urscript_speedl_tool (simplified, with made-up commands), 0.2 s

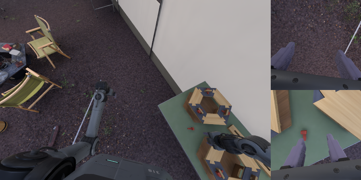R 510 714 -92, 17 98 1, 13 -2 -99, 50. L -230 780 245, 0 100 0, -98 0 19, 94. Base. Camera 1656, 0 93 36, 100 0 0

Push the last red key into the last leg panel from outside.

right: speedl(in_tool([-0.026, -0.179, 0.171, -0.02, 0.23, 0.24]), a=5)
right: rq_move(120)
left: speedl(in_tool([0.000, 0.000, 0.000, 0.00, 0.00, 0.00]), a=5)
left: rq_move(0)
set_base([0.000, 0.000, 0.00])
